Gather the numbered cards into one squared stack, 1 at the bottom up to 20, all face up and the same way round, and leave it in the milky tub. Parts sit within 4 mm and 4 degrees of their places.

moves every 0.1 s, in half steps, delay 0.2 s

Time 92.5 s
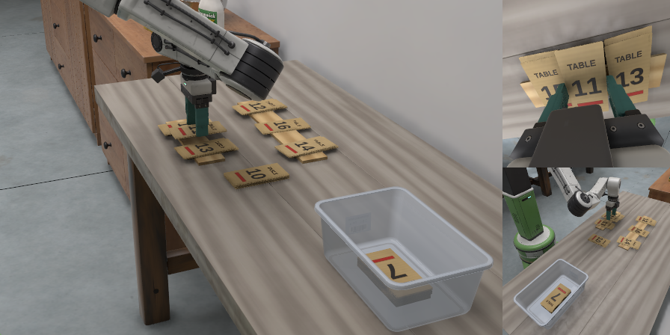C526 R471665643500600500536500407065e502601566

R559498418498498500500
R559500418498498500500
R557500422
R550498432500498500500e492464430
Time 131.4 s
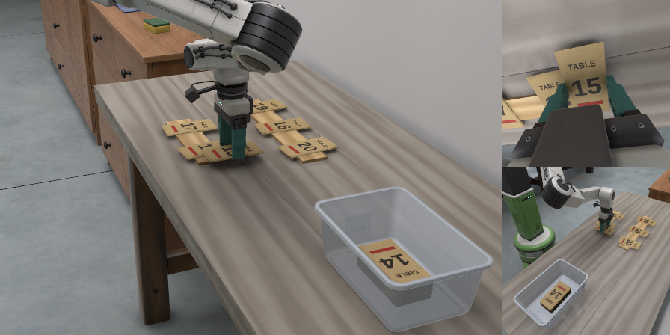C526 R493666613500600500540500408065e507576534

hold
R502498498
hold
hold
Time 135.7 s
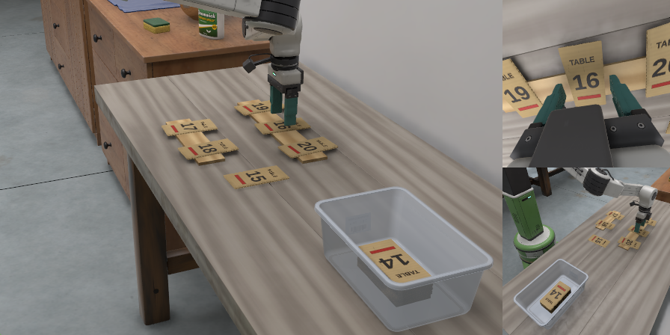C526 R521665662500600500536500407075e511575582

R498522502
R500516500500502500497
hold
R500504500
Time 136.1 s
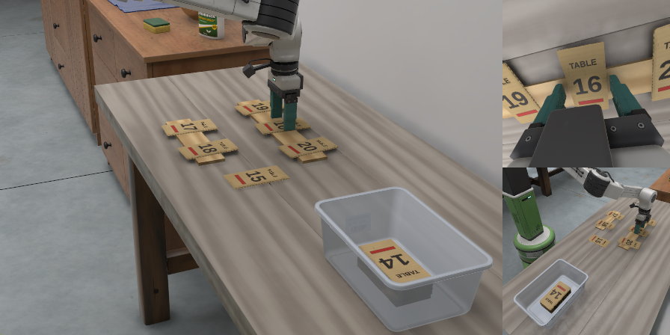C526 R521669663500600500534500406075e510578584

R500500500500500500497
hold
R500500500500500500497
hold
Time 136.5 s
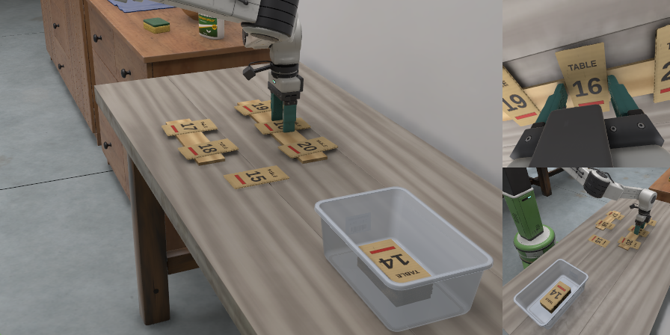C526 R521669663500600500533500406070e510579584

R500500500500500500497
hold
hold
R498490496
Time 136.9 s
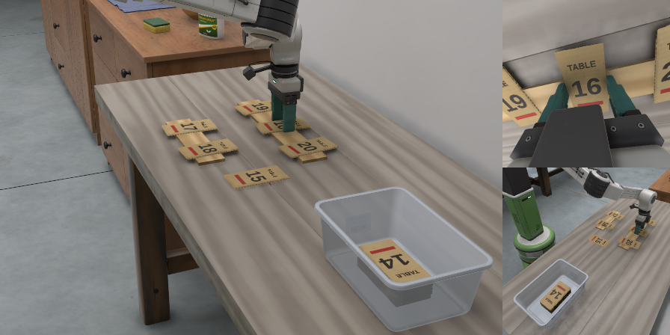C526 R521670663500600500533500406066e510579584

R494484488
R485482471
R476484453500498500500e512484450
R468490433500496500500e512484432
R461496419e507492420
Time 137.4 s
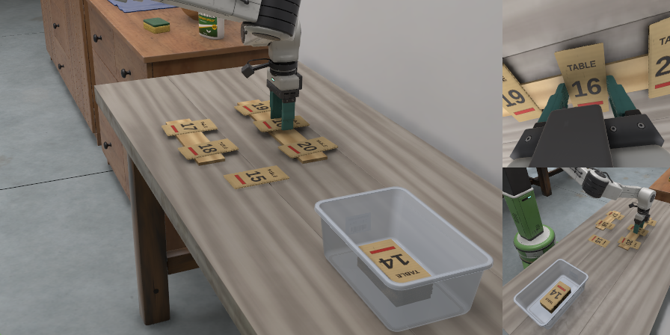C526 R519667659500600500533500406066e512577577

R457498413500496500500e503496416
R457498413e499496416
R457500411498498500500e495494418
R457500411498496502500e491494422
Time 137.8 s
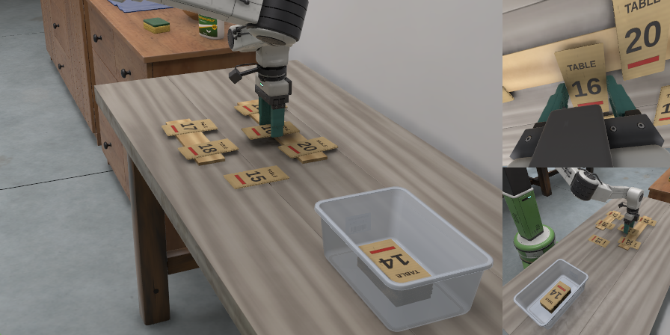C526 R512666644500600500536500407066e513575564

R457500413e487494420
R457500415500496500500e483494421
R463500427
R472500443
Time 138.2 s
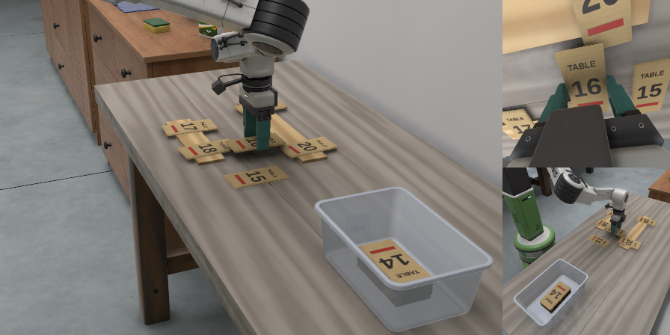C526 R502666623500600500538500408066e510574542

R481500463
R489500478
R494500490
hold
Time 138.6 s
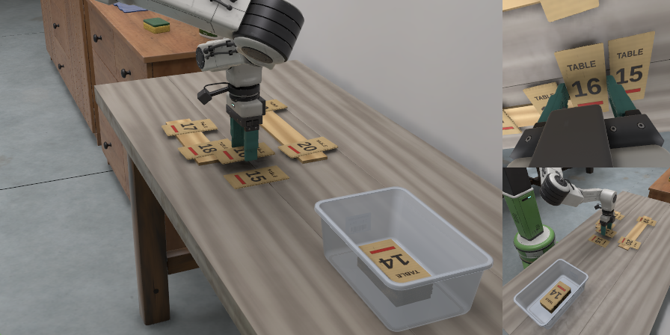C526 R497666613500600500539500408066e508574534

R500500500500498500500
hold
hold
R509498480
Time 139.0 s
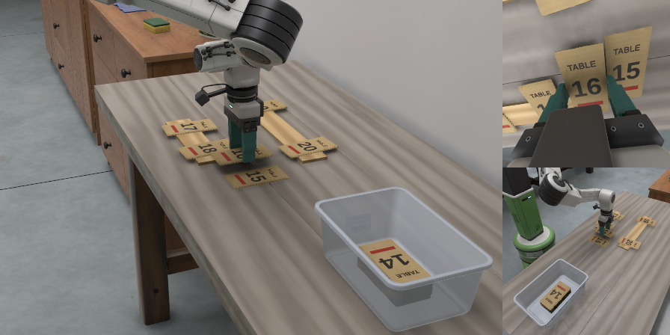C526 R497666611500600500540500408066e508574533

R521498457
R530502435e482472447
R534508429e480470447
R526514443e480486457
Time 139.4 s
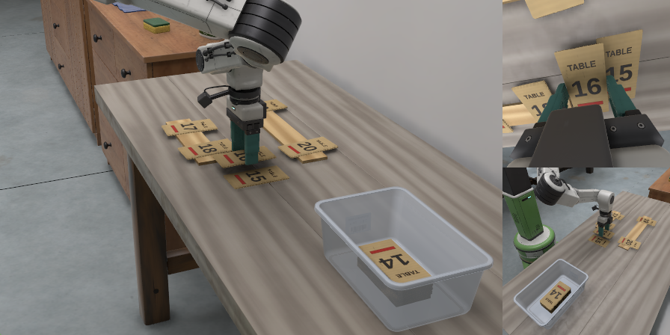C526 R500666606500600500540500408066e505570526

R515518467e487502478
R506518488
R502512496500502500510
R500508498
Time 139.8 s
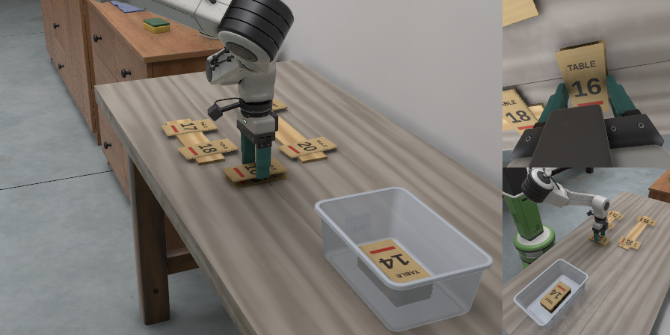C526 R504668596500600500540500408066e503569520

R500504500
hold
hold
hold
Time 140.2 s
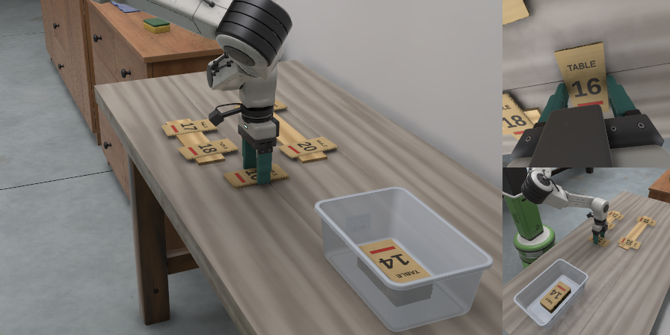C526 R504671595500600500539500408066e502570520

hold
hold
R496488504
R492478512
R481472531
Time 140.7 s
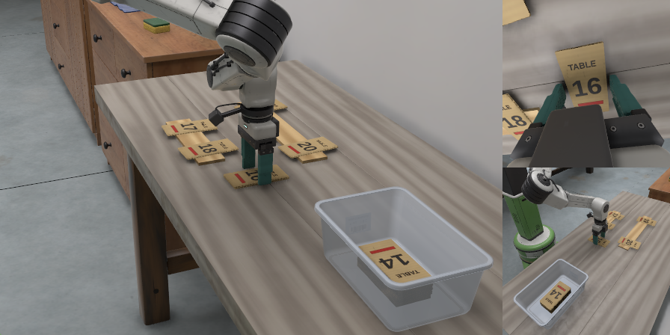C526 R504670595500600500539500408076e502570520

R468474551
R452482572e526518561
R445492586e529528581
R441498592500502500500
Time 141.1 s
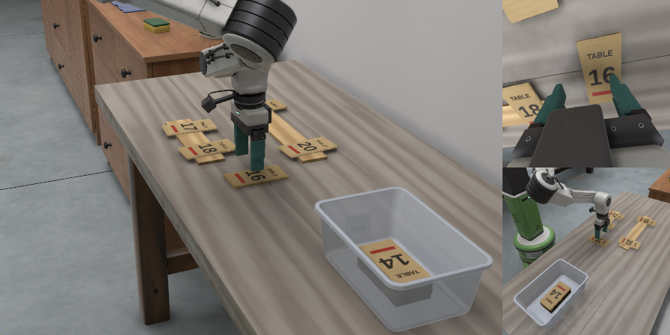C526 R499665603500600500539500408076e504570524

R441498592
R441500594e513540600
R441500594e510534604
R441500592500502500500e504532604
